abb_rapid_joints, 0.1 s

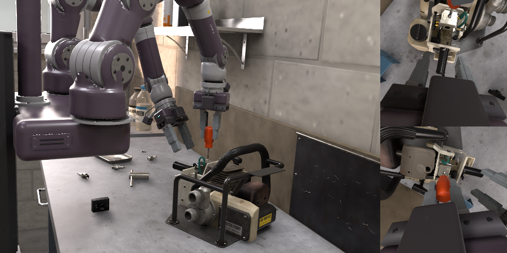R joints -28 26 27 87 0 39 163, 431 6 1129, 0 0 -100, -71 70 0, 25. L joints 5 1 73 88 81 34 -148, 392 98 1073, 22 -53 -82, -92 -38 0, 50. Torso joints 909. Base. Camera -171 -1049 1394, 44 87 -20, 89 -44 5
T_ROB_R: MoveAbsJ [-27.9,26.3,27.1,87.4,-0.4,39.1,162.7], vmax, fine, tool0;
T_ROB_R: g_MoveTo 25.2;
T_ROB_L: MoveAbsJ [5.4,0.9,72.8,88.1,80.5,33.8,-148.1], vmax, fine, tool0;
T_ROB_L: g_MoveTo 49.9;
Set_torso [909.4];
Set_base [0.0,0.0,0.0];

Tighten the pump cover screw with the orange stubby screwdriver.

T_ROB_R: MoveAbsJ [-27.9,26.2,27.1,87.4,-0.4,39.2,138.1], vmax, fine, tool0;
T_ROB_R: g_MoveTo 0.0;
T_ROB_L: MoveAbsJ [5.4,0.8,72.9,88.1,80.6,33.8,-148.2], vmax, fine, tool0;
Set_base [0.0,-0.2,0.0];
